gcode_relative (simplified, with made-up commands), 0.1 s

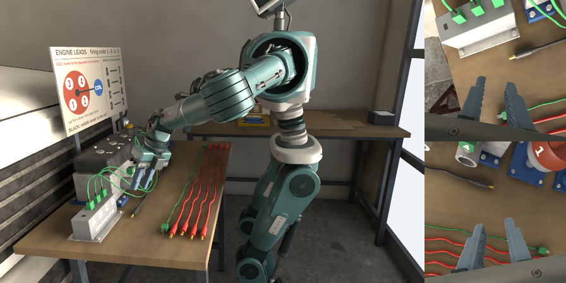R 409 -185 171, 38 -11 -92, 46 -84 29, 27. L 439 329 135, 41 10 -91, -47 -83 -30, 27. Base. Camera 117 1041 512, 13 -94 -31, -99 -13 -2

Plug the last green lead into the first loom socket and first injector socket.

T1 G91 G1 X-2.4 Y-10.2 Z-3.5 A-2.4 B2.5 C2.4 S26.7
T2 G91 G1 X-4.3 Y-1.2 Z-2.1 A2.2 B2.3 C-2.2 S26.7
